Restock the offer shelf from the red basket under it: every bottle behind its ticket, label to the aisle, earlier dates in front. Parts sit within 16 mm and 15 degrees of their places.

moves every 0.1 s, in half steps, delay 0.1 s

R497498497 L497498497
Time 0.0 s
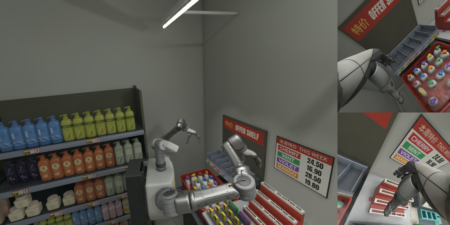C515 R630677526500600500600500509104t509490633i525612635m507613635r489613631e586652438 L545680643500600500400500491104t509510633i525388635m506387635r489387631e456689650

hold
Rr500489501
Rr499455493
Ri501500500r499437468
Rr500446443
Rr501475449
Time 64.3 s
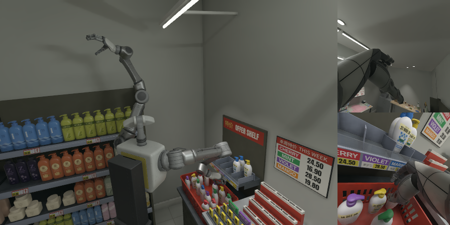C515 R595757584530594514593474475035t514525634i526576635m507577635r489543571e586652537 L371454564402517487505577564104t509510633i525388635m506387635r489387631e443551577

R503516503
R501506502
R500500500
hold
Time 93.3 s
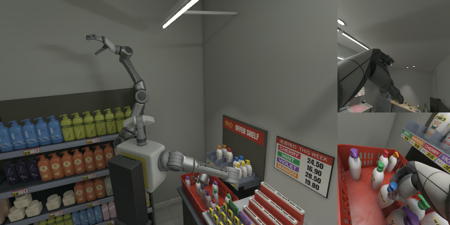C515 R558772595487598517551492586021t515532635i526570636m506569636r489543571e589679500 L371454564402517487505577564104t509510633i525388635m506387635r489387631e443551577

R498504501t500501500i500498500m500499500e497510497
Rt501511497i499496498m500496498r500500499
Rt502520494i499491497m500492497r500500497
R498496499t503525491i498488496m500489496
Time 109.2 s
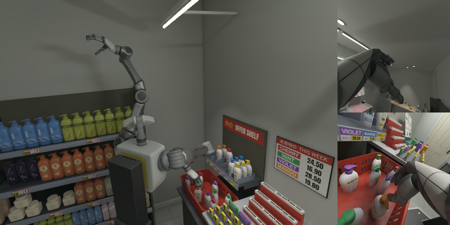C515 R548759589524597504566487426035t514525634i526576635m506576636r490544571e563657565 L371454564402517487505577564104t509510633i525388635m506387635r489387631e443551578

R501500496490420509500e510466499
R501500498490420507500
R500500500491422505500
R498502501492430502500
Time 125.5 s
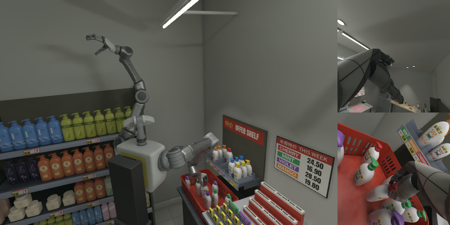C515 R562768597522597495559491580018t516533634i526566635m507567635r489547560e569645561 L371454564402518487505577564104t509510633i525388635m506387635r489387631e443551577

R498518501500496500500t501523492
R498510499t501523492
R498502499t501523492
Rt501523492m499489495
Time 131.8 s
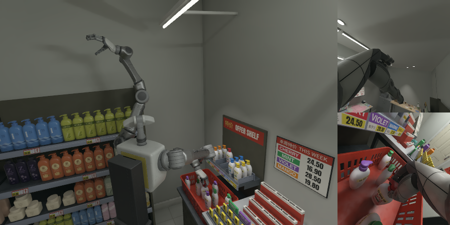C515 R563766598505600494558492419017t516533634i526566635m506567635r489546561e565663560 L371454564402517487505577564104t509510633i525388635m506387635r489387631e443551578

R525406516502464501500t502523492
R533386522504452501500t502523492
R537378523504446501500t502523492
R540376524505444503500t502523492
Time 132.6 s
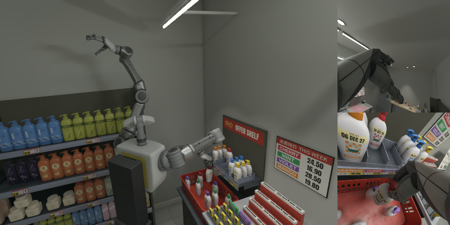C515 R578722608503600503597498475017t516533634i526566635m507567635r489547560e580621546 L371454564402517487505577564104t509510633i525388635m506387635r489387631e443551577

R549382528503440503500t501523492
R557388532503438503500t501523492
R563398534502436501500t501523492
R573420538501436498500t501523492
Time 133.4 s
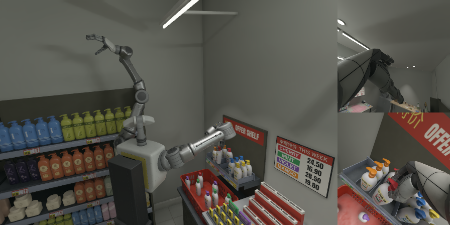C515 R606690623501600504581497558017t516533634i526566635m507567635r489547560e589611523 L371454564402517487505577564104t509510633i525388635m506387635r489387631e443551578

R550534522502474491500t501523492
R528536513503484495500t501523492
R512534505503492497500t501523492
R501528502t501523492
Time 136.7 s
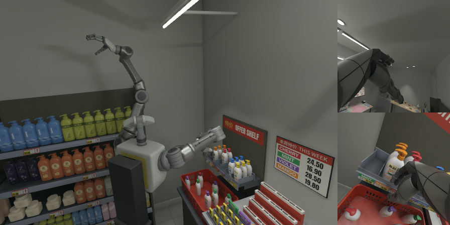C515 R576724632507599514598491518034t514526634i525576635m507576635r489544571e575629554 L371454564402517487505577564104t509510633i525388635m506387635r489387631e443551577

R439620534508538500500
R445614532506534500500
R452604530506530500500
R463586525506524500500
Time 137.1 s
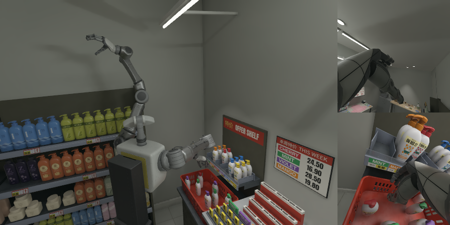C515 R565749639510598517599491493034t514526634i525576635m507576635r489544571e560651568 L371454564402518487505577564104t509510633i525388635m506387635r489387631e443551577

R474566518506518498500
R484542511504512499500
R491524507502506499500
R497512503502502499500
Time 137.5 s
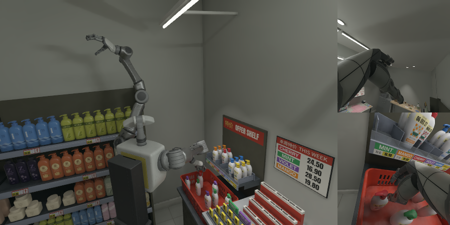C515 R561759643512598518598491483034t514526634i525576635m507576635r489544571e551661572 L370454564402518487505577564104t509510633i525388635m506387635r489387631e443551577

hold
hold
hold
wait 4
R496514501500504500500
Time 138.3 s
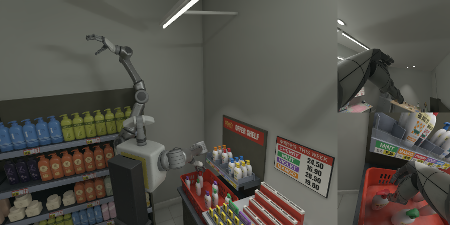C515 R561760643513598518598491483034t514526634i525576635m507576635r489544571e550662572 L371454564402518487505577564104t509510633i525388635m506387635r489387631e443551577

R493532506502506499500
R491542507502506501500
R495540505502504499500t500501500i500499500m500499500
R499532502t501505500i500495500m500495500
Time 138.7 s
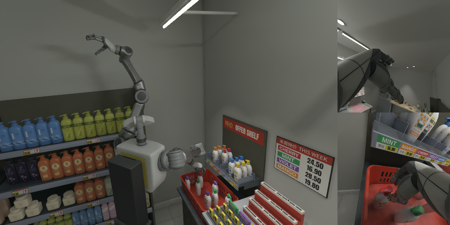C515 R560767644513597518597491479034t514526634i525576635m507576635r489544571e544669574 L371454564402518487505577564104t509510633i525388635m506387635r489387631e443551577

R501524502t501508500i500492500m500492500
R502516499t502510500i500490500m500490500
R499510498t500505499i500498499m500498499
R499504498t501512496i499496498m499497498r500500497
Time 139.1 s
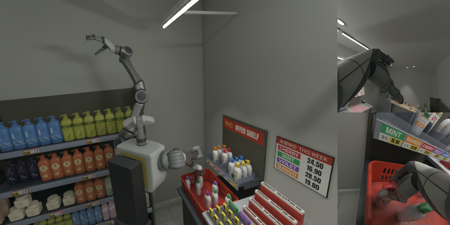C515 R560772645513597518597491478020t515532634i526568636m507568635r489544571e541673574 L370454564402518487505577564104t509510633i525388635m506387635r489387631e443551577

Rt502521492i498492496m499493496
Rt502521493i498489497m499491497r500500497
R499496498t501520494i498488497m500490497r500500497
R499486496t501519494r500500497
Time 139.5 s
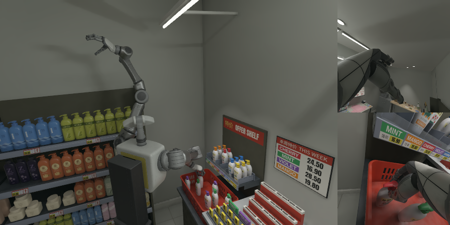C515 R560772645513597518597491479018t516535633i525569635m506568634r489544568e541673574 L370454564402518487505577564104t509510633i525388635m506387635r489387631e443551577

R501476496t501520493r500500497
R501472498t501520493m500492496r500501497
R501476498t501520493r500501497
R497484497t501520493r500501497
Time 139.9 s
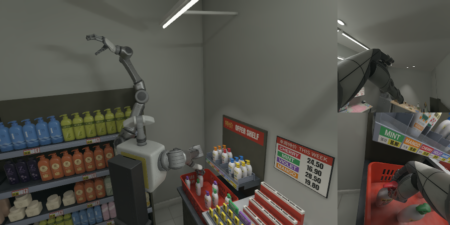C515 R560769645514597519597491478018t516534634i525569635m507567634r489544564e543670574 L371454564402517487505577564104t509510633i525388635m506387635r489387631e443551577

R499490496t501520493r500501497
R499494498t501520493
Rt501520493r500501499
R499492498t501520493r500501499
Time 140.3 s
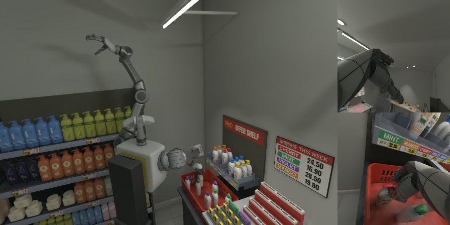C515 R560768645513597519597491478018t516534634i525569635m507568634r489545561e544669574 L371454564402518487505577564104t509510633i525388635m506387635r489387631e443551577

R502474493t500520493
R509452487501500502500t500520493
R520422476499500502500t500520493
R530400465497500505500t500520493
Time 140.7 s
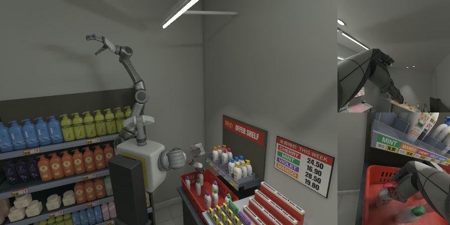C515 R561762644513597519597491479018t516534634i525569635m507568634r489546560e551662572 L370454565402517487505577564104t509510633i525388635m506387635r489387631e443551577

R536382459t500520493
R540378456497500505500t500520493
R542376455495500505500t500520493
R542376455495500505500t500520493
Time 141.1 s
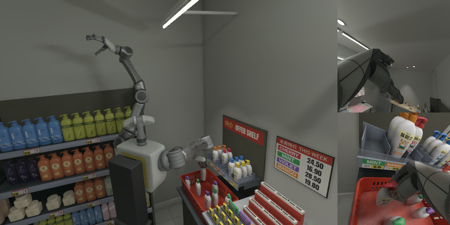C515 R569739635510598518598494479018t516534634i525569635m507568634r489546560e567642563 L371454564402517487505577564104t509510633i525388635m506387635r489387631e443551577

R542376455497500505500t500520493
R544376457497500505500t500520493i499489496
R546378456t500520493
R551380459497500503500t499520493
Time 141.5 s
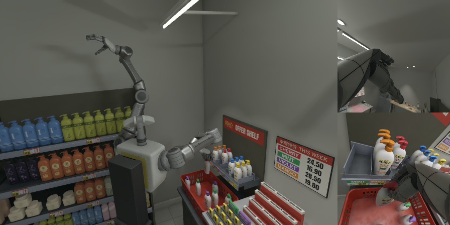C515 R578714626507598516598497479018t516534634i526568635m507567634r489546560e577624550 L371454564402517487505577564104t509510633i525388635m506387635r489387631e443551577

R559390465t499520493
R567404473499500498500t499520493
R573430488502500493500t499520493
R578458503504500491500t499520493
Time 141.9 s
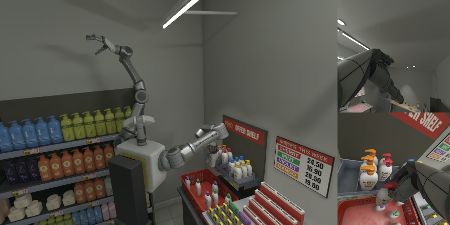C515 R591693620507599516598496480018t516534634i526568635m507567634r489546560e583613538 L371454564402517487505577564104t509510633i525388635m506387635r489387631e443551577

R570486512504500491500t499520493
R556508514504500491500t499520493
R531526508t499520493
R509536504503500497500t499520493
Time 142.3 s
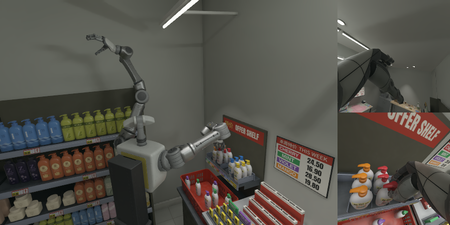C515 R605692622512598518598491480018t516534634i526568635m507567634r489546560e583616538 L371454564402517487505577564104t509510633i525388635m506387635r489387631e443551577

R496536499t499520493m500492497
R491528496t499520493
R491518496t499520493
R491510498t499520493
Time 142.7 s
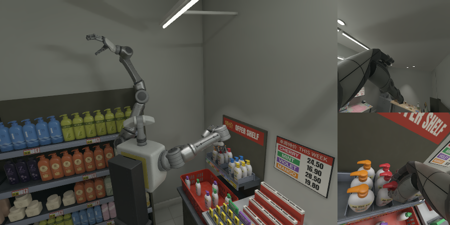C515 R605700622513597519597491479018t516534634i526568635m507568634r489546560e584619539 L371454564402517487505577564104t509510633i525388635m506387635r489387631e443551577

R493502498t499520493m499492497
Rt499520493
Rt499520493
Rt499520493
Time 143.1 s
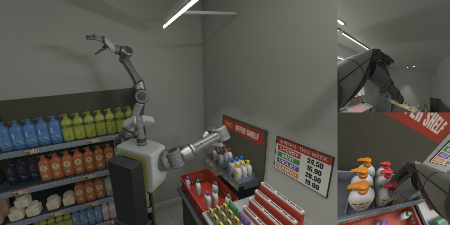C515 R605701622513597519597491479018t516534634i526568635m507568634r489546560e584619539 L371454564402517487505577564104t509510633i525388635m506387635r489387631e443551577

R498500501t499515495i498492498m500494498
Rt500505498i499497499m500498499
R498498499t500499500i500501500m500501500
hold
Ri500501500m500501500
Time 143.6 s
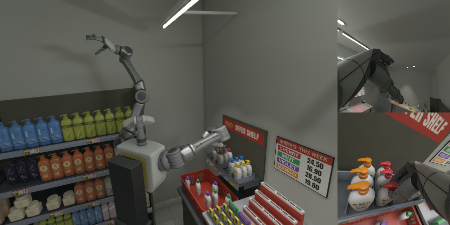C515 R605701622513597519597491479021t516532634i526570635m507569635r489546560e584619539 L371454564402517487505577564104t509510633i525388635m506387635r489387631e443551577

Rt500499500i500501500m500501500
R498496499t500497500i500503500m500503500
Rt499493500i500506500m500506500r500499503
R498490499t499494500i500506500r500499506
R502476499i500505500r500499507
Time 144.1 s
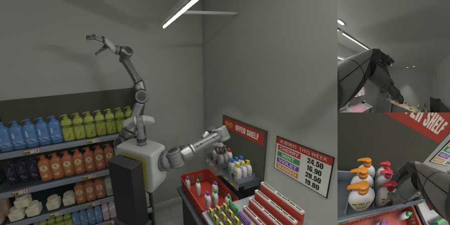C515 R605700622513597519597491479032t515527634i526576635m507574635r489545563e584619539 L371454564402517487505577564104t509510633i525388635m506387635r489387631e443551577

R507460502i500501500r500499506
R511446503i500499500r500499505
R508444500498498499500m500501501r500499504
R494462487496492499500
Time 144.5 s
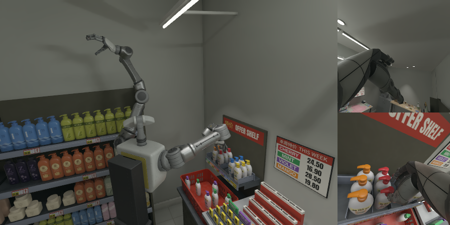C515 R607691623513597518598491480035t514525634i526577635m507576635r489544570e583615537 L371454564402517487505577564104t509510633i525388635m506387635r489387631e443551577

R478490473491486498500
R462522459487476497500
R449548452484470496500e508498483
R441574452482462495500
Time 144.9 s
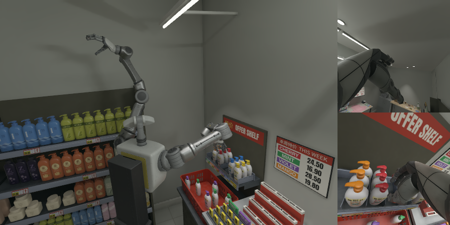C515 R601695615513598512599488496035t514525634i526576635m507576636r489544571e585613532 L371454564402517487505577564104t509510633i525388635m506387635r489387631e443551577

R439588461479460493500
R444604470477458492500
R449614479479456491500
R455620488481456491500
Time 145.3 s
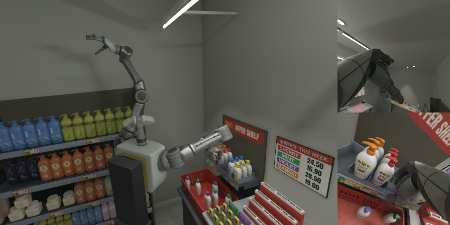C515 R589716608516599502595484528035t514525634i526576635m507576636r489544571e586620535 L371454564402517487505577564104t509510633i525388635m506387635r489387631e443551578

R462620492482456488500
R470622496484458488500
R476622496484460488500
R485610500487464489500
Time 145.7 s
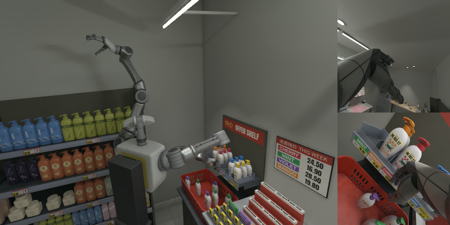C515 R584742607525597495580482558035t514525634i526576635m507576636r489544571e583634544 L371454564402518487505577564104t509510633i525388635m506387635r489387631e443551577

R495592504491470490500
R504570505493478491500
R509550504496486495500
R509528504499492496500
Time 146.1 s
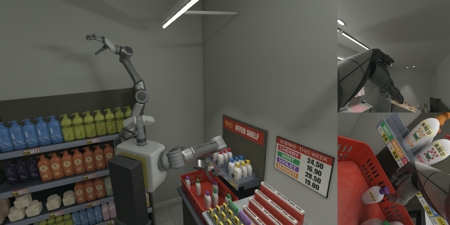C515 R584758608531595494568482571035t514525634i526576635m507576636r489544571e580645548 L371454564402518487505577564104t509510633i525388635m506387635r489387631e443551577

R506516500499494498500
hold
hold
hold
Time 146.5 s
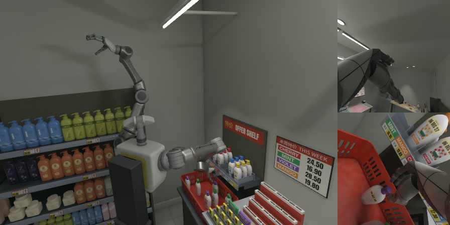C515 R585760608532595494566482573035t514525634i526576635m507576636r489544571e580646548 L371454564402517487505577564104t509510633i525388635m506387635r489387631e443551577

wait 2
R504516501500498500500
R511532503498494499500
R515542502
R513540503499496498500m500498500
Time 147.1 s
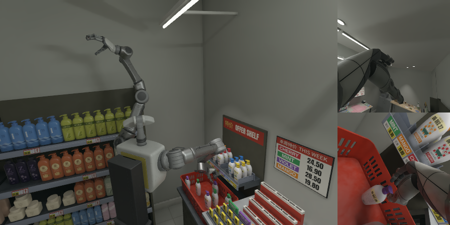C515 R587765609533594494564483575035t514525634i526576635m507576636r489544571e579651549 L371454564402517487505577564104t509510633i525388635m506387635r489387631e443551577

R508534500t501504501i500496501m500494500
R504524499t501507501i500492501m500491500
R501514498t502510501i500489500m500494500
R499510498t501505500i499494500m500494500
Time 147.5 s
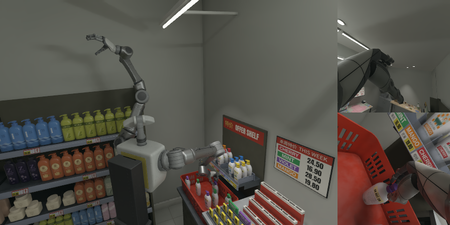C515 R589772609533594494563482576024t515530635i526571636m507570636r489544571e578656549 L371454564402517487505577564104t509510633i525388635m506387635r489387631e443551577

Rt500501499i499498499m500498499
Rt501509497i499494498m500494498r500500499
Rt502519494i499490497m500491496r500500497
R498498499t502525492i498487496m499488495
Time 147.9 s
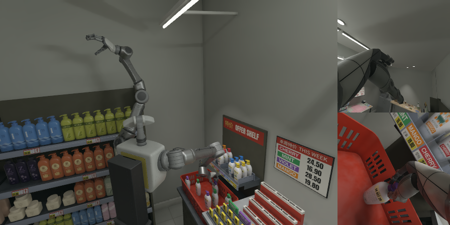C515 R589773609533594495563482576020t515532634i526568636m507568635r489544571e577656549 L371454564402517487505577564104t509510633i525388635m506387635r489387631e443551578

R498490499500502500500t502524492r500500497
R495482497500506500500t502524492r500500497
R496480499500508500500t502524492i498487496m500489495r500500497
R496484499500508500500t502524492r500500497
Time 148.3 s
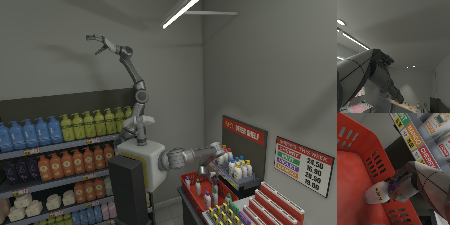C515 R589771609533594494565482574018t516533634i526567636m506566635r489544566e578655549 L371454564402517487505577564104t509510633i525388635m506387635r489387631e443551577

R496490499t502524492r500501497
R498492499499502498500t502524492r500501497
Rt502524492r500501497
Rt502524492
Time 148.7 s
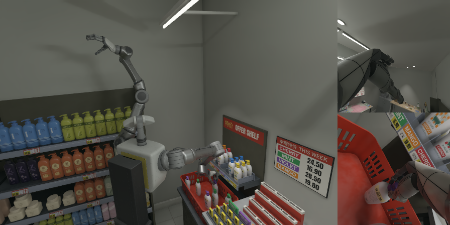C515 R589770609533594492567482572018t516533634i526567636m506566635r489545563e577654549 L371454564402517487505577564104t509510633i525388635m506387635r489387631e443551577

R498496499500502500500t502523492m500490496r500501498
R493496498500512500500t501523492i497488496
R486494495500528500500t501523492r500501499
R479492493500546500500t501523492
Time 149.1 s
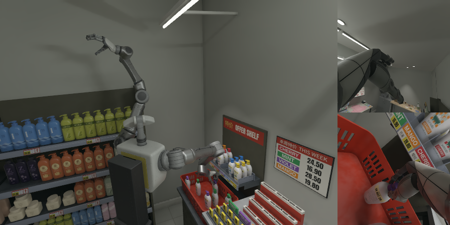C515 R588770608532594490571483568018t516533634i526567636m507567635r489546560e576656551 L371454564402517487505577564104t509510633i525388635m506387635r489387631e443551577

R473492491500562500500t501523492i498488496
R470492490500574500500t501523492
R470492490500578500500t501523492
R470492488500580500500t501523492
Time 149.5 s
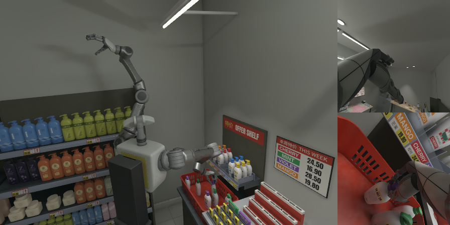C515 R583769606524594478594483529018t516533634i526567636m507567635r489546560e569662557 L371454564402517487505577564104t509510633i525388635m506387635r489387631e443551577

R469492486500580500500t501523492
R469492486500578500500t501523492
R473494487500574500500t501523492
R478496487498564501500t501523492
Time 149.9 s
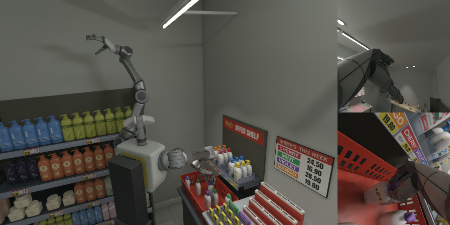C515 R576768603508595469595483474018t516533634i526567636m507567635r489546560e562670561 L371454564402517487505577564104t509510633i525388635m506387635r489387631e443551577

R480500489498554501500t501523492
R483502490499544498500t501523492
R487504491499534498500t501523492
R492508494500524500500t501523492
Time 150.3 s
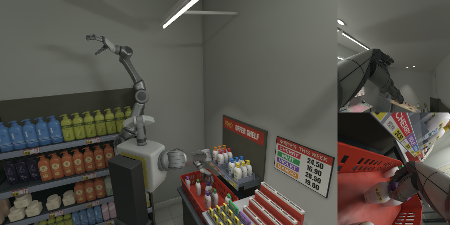C515 R572769601496594467579482441018t516533634i526567636m507567635r489546560e555676563 L371454564402517487505577564104t509510633i525388635m506387635r489387631e443551577

R493512496500516500500t501523492
R495512495500508500500t501522492
R497506497t500522492
R499500498502500499500t500522492
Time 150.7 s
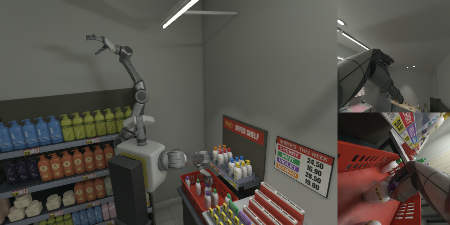C515 R571772601492594467572483433018t516533634i526567636m507567635r489546560e552679564 L371454564402517487505577564104t509510633i525388635m506387635r489387631e443551577

Rt500523492
Rt501524492
Rt500524492m499489495
R499500498t500518494i498491497m500492496
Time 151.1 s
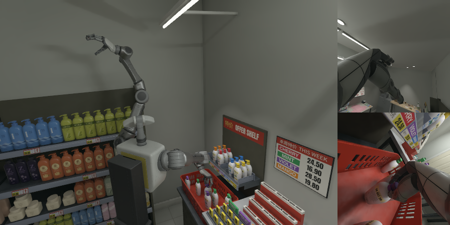C515 R571772601493594468572483433018t516533634i526567636m507567635r489546560e552679564 L371454564402517487505577564104t509510633i525388635m506387635r489387631e443551577

R499498498t500506498i500497499m500497499
Rt500499500i500501500m501500500
Rm500501500
Ri500501500m500501500
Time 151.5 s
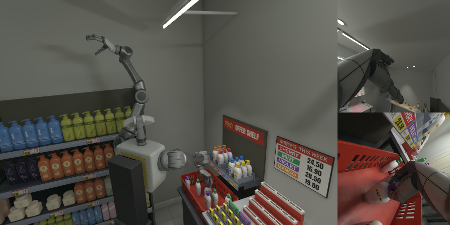C515 R571772601493594468572483433021t515531634i526569636m507568635r489546560e552679564 L371454564402517487505577564104t509510633i525388635m506387635r489387631e443551577

R498496499t500500499i500501500m500501500
Rt500498500i500503500m500503500
Rt499494500i499508500m500508500r500499503
R499492496t499493500m500508500r500498506
R499476496t499496500i500504500m500505500r500497507
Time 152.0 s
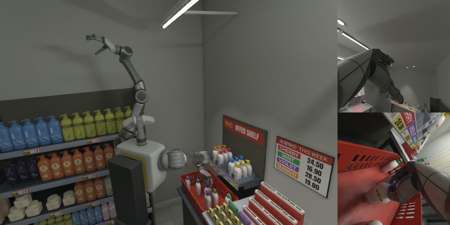C515 R571772601493594468572483433031t515527634i526574636m507574636r489546562e553679564 L371454564402517487505577564104t509510633i525388635m506387635r489387631e443551577

R498458499500498500500t500499500r500498507
R497448503500488500500t500501500r500499505
R495448505502474501500m500499500
R495456504502452501500r500500502
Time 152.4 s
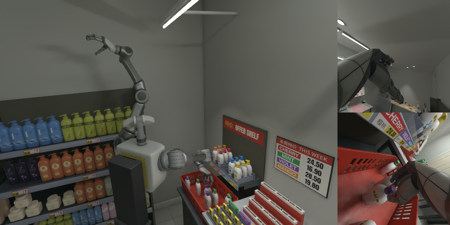C515 R571764602495595468576483438036t514525634i526576636m507577636r489543570e560671562 L371454564402517487505577564104t509510633i525388635m506387635r489387631e443551577

R494468500502436501500
R495478495503424503500
R495486491503418503500
R496492487503416503500
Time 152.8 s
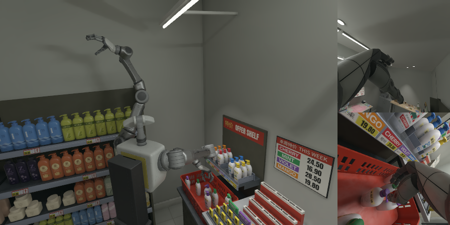C515 R571758602508595471597486480035t514525634i526576636m507576635r489543571e569659558 L371454564402517487505577564104t509510633i525388635m506387635r489387631e443551577

R498496484504418505500
R498498486504418505500
R498500486502418506500
R497504488501428504500
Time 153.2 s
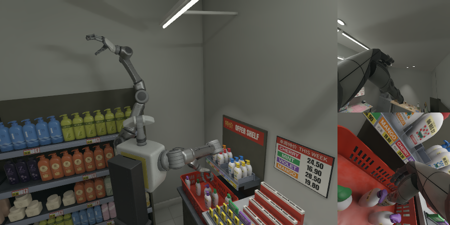C515 R571758600520596482591488539035t514525634i526576636m507576635r489543571e577649551 L371454564402517487505577564104t509510633i525388635m506387635r489387631e443551578

R496506493501438504500
R496508495501452504500
R497508497501466504500
R498506499501480502500
